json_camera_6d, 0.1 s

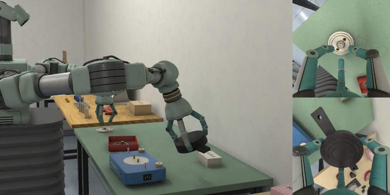R 146 142 1255, 37 91 20, 72 -15 -67, 100, tips 0 -56 147, 51 29 146, -51 29 147. L -219 122 1960, 0 99 16, 95 -4 30, 42, tips 0 29 147, 25 -15 147, -25 -14 147. Base. Camera 489, 0 -99 -16
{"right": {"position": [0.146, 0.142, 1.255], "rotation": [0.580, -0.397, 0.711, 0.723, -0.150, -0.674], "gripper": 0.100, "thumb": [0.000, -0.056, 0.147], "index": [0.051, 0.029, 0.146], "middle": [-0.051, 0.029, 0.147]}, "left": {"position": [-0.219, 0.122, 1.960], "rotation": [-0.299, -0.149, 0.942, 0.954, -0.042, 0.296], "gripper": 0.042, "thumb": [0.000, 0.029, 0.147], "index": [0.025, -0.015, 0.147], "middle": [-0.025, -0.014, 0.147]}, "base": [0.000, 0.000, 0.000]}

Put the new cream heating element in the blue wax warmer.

{"right": {"position": [0.146, 0.141, 1.255], "rotation": [0.580, -0.398, 0.710, 0.723, -0.149, -0.674], "gripper": 0.085, "thumb": [0.000, -0.028, 0.142], "index": [0.012, 0.008, 0.138], "middle": [-0.013, 0.009, 0.139]}, "left": {"position": [-0.219, 0.125, 1.961], "rotation": [-0.300, -0.149, 0.942, 0.954, -0.043, 0.297], "gripper": 0.037, "thumb": [0.000, 0.025, 0.147], "index": [0.021, -0.012, 0.147], "middle": [-0.021, -0.012, 0.147]}, "base": [0.000, 0.000, 0.000]}
